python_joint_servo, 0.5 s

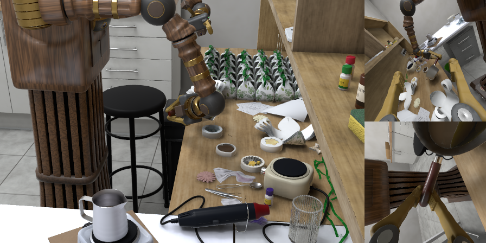R joints 97 -3 -5 72 45 -83 110, 387 -112 84, -61 63 -47, 25 -41 -88, 6. L joints 116 48 24 98 32 -63 19, 436 175 259, -5 -99 -16, -92 11 -38, 100. Torso joints 417. Camera 541 -1435 704, -8 90 -44, 100 9 1
right.servo_j([1.697, -0.047, -0.088, 1.252, 0.779, -1.444, 1.928])
right.gripper.move(0.006)
left.servo_j([2.029, 0.839, 0.415, 1.710, 0.565, -1.097, 0.324])
left.gripper.move(0.100)
torso.move(0.417)

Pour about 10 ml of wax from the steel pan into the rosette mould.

right.servo_j([1.525, 0.038, -0.035, 1.008, 0.772, -1.687, 1.953])
right.gripper.move(0.000)
